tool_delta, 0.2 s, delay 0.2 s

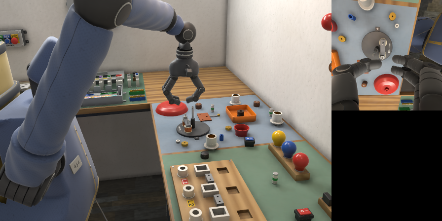R 45 453 1109, -6 100 2, -99 -5 -12, 22, tips 0 -23 159, 15 22 161, -15 21 160. Base. Camera 571, -2 40 92, 100 4 0

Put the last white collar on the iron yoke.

R583533514500503500501t500500500i500500499m500500500 B500500500
